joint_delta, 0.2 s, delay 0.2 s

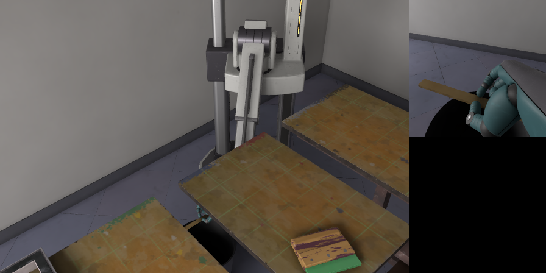R joints 5 45 183 121 63 -1, 529 -213 446, 43 -41 -81, -70 -71 -1, 0, tips 18 35 105, 19 59 104, 7 33 73, -8 29 66, -17 31 59. Torso joints 573. Camera 1698 13 1864, -77 -12 -62, -11 99 -5

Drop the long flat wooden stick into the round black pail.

R493475538515509522501t499501499i500499499m500500500l500501501
